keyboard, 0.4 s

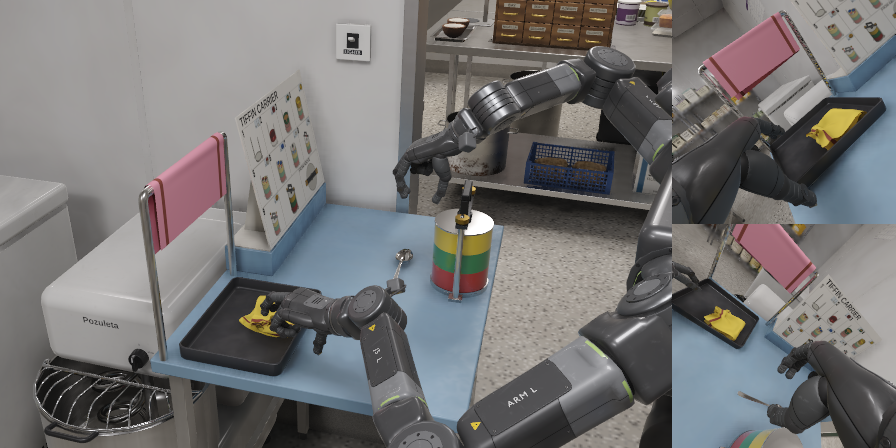R 161 570 1253, -5 99 12, -92 -9 37, 45, tips 15 17 124, 24 77 125, 6 77 125, -10 40 66, -21 39 59. L -73 740 1042, -36 88 32, 72 47 -50, 95, tips 28 2 126, 24 -107 124, 7 -110 125, -10 -40 74, -25 -38 70. Base. Camera 1642, 0 45 89, 100 0 0

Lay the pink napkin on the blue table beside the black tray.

R> r5 x1 L> r5 w1 thumb -3 2 -1 little 1 -1 -3
